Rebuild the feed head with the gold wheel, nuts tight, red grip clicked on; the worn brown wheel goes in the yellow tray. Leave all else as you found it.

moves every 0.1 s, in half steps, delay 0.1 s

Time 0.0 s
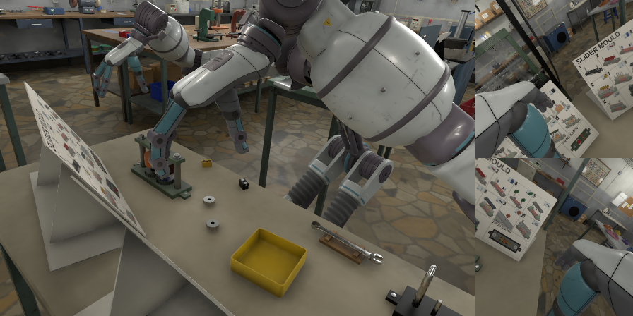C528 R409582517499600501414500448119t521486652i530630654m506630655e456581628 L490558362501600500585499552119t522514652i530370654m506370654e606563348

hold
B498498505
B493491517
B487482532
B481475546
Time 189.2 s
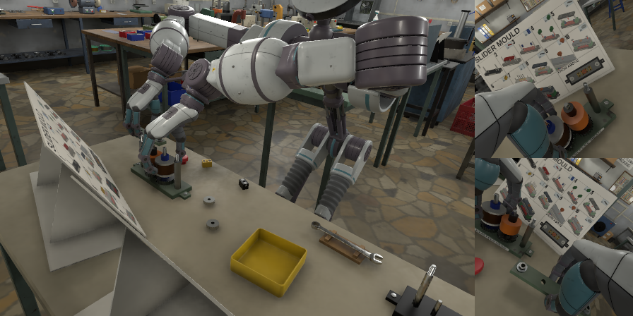C528 R429612499499600501434500425024t522535653i530579655m506580655e441537634 L457610444500600500578500562058t522481653i530403655m506404655e568522396

Lt500496500i500505500m500505500
Lt500496500i500505500m500505500
Lt500496500i500505500m500505500
Lt500496500i500505500m500505500
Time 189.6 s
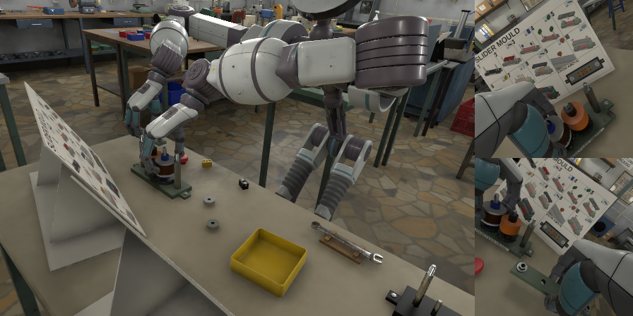C528 R429612499499600501434500425024t522535653i530579655m506580655e441537634 L457610444500600500578500562048t522478654i530409655m506409655e568522396

Lt500495500i500505500m500505500
Lt499500500i500500499m500505500
Lt500499500i500502500m500501500
Lt500492499i500506499m500502499
L502500502t501484497i500510498m500504498
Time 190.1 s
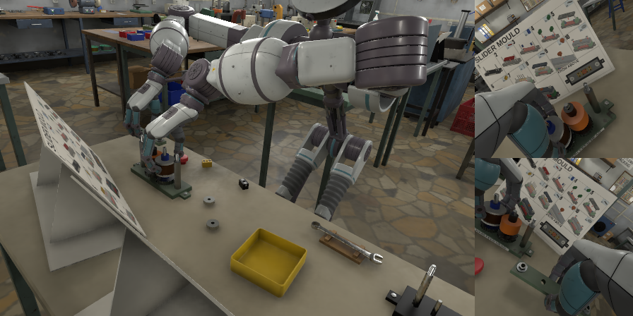C528 R429612499499600501434500425024t522535653i530579655m506580655e441537634 L457610444500600500578500562044t522476654i530411655m506413655e568522396

Lt501480496i500513497m500506498
hold
Li499514497m500507498
L500492500
L500482500
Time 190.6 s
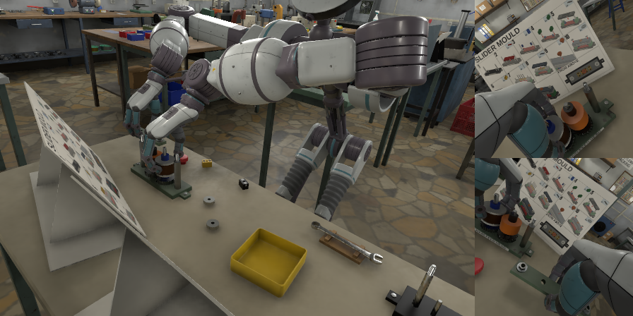C528 R429612499499600501434500425024t522535653i530579655m506580655e441537634 L457610444500600500578500562041t521474653i530411654m506414654e568522396

Rt501523493i500485495m500492497 L500466500e505476505
L502450502
L502438502
L502438502500500498500
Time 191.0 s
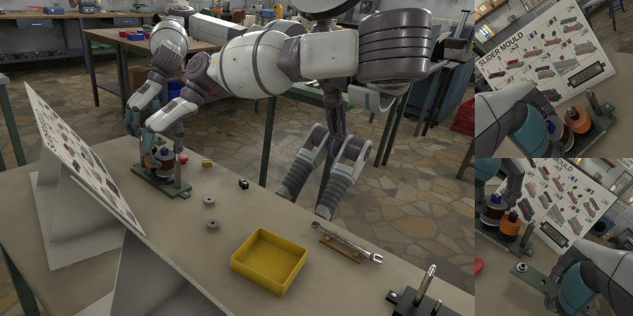C528 R429612499499600501434500425024t521535653i530579655m506580655e441536634 L457604444500600500578500562041t521474653i529412654m506414654e569518396

L500436500e510466508
L500436500e510462510
L517442484500504500500e534472496
L546456457500508500500e572486475
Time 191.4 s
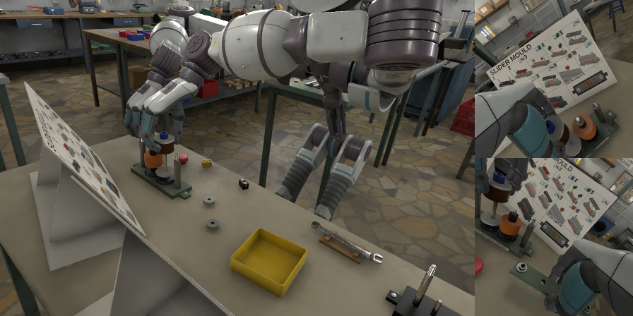C528 R429612499499600501434500425024t521535653i530579655m506580655e441536634 L457590444501600500579499562041t521474653i529412655m506414654e574510397

L568472429500512500500e602498462
L577486417500514500500e614510460
L579494414500514500500e620522460
L577496417502514500500e622528466
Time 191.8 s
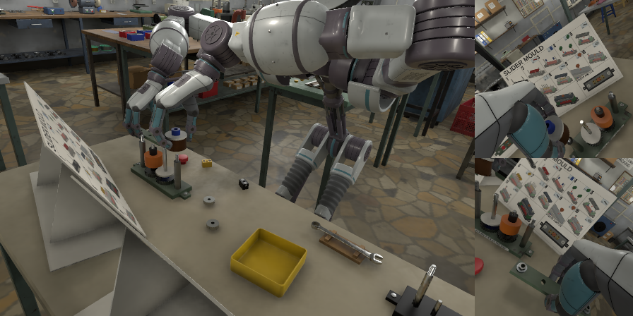C528 R429612499499600500434500425024t521535653i530579655m506580655e441537634 L469586431500600500583500556041t521474653i529412655m506414654e591511391

L578496419502514500500e622522476
L578498421500514500500e619524483
L578496419500514500500e614530488
L579496416500514498500e612528495
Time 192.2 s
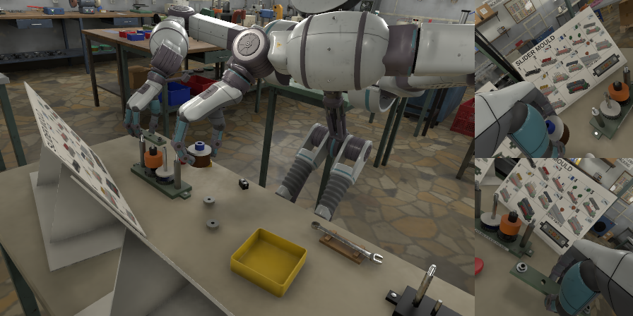C528 R429612499499600500434500425024t521535653i530579655m506580655e441537634 L488586412500600500589500545041t521474653i529412655m506414654e623518384

L579496416500514498500e609530500
L578494419500514500500e604532505
L578494419502514500500e599530510
L577496417502514498500e589532513
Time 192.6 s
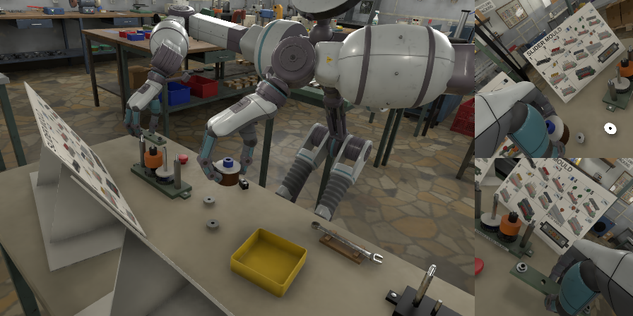C528 R429612499499600500434500425024t521535653i530579655m506580655e441536634 L502586396500600500593500536041t521474653i529412655m506414654e640523385

L576502419500514500500e581536514
L574514422500514500500e575534516
L565536432500512498500e560536513
L543560453500508498500e534534507
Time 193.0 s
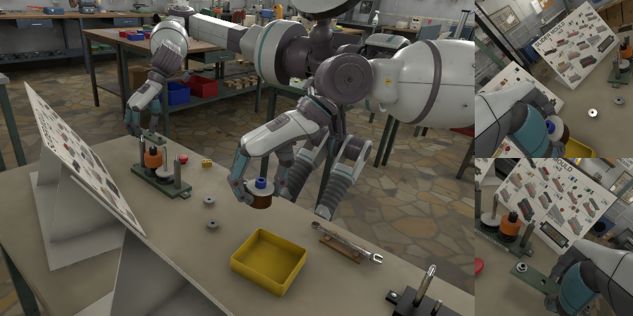C528 R429612499499600500434500425024t521535653i530579655m506580655e441536634 L521588377500600500597500525041t521474653i529412655m506414654e661533388

L521566477e519528502
L506548492e508514500
L502524500e502506500
L501506504500500500500
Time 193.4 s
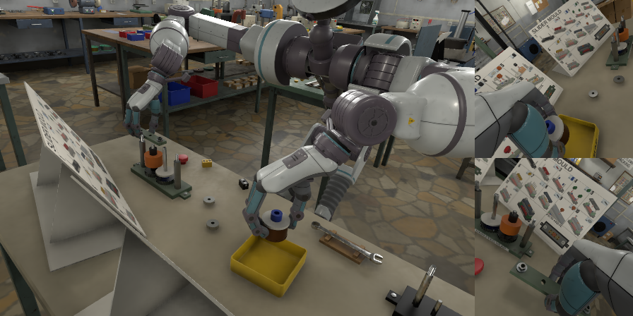C528 R429612499499600501434500425024t521535653i530579655m506580655e441537634 L525601372501600500597499523041t521474653i529412655m506414654e663537389

hold
hold
hold
L502504500
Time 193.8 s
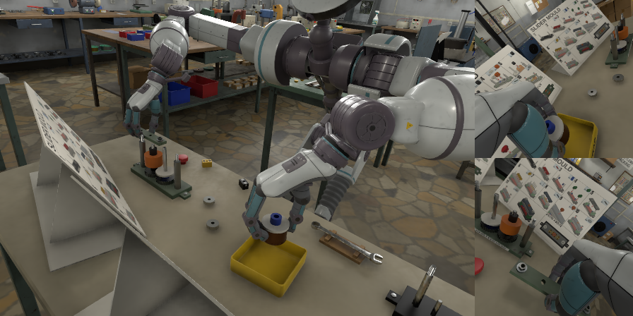C528 R429612499499600501434500425024t521535653i530579655m506580655e441537634 L525601372500600500597500523041t521474653i529412655m506414654e663537389

L502514500500502500500
L504530499500504500500
L504540499500504502500e502510500
L504550499e498510498
